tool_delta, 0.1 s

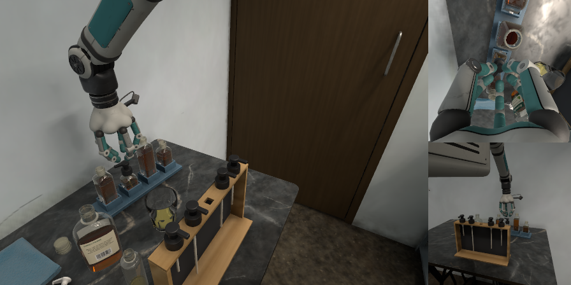R -252 369 543, 4 100 6, 22 5 -97, 27, tips 0 -22 146, 20 -6 146, 13 18 146, -12 17 147, -20 -6 147. Base. Camera 518, 0 53 85, 100 0 0

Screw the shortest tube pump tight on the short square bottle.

R500500511500500500501i500500500m500500500r500499500l500500500 B500500500
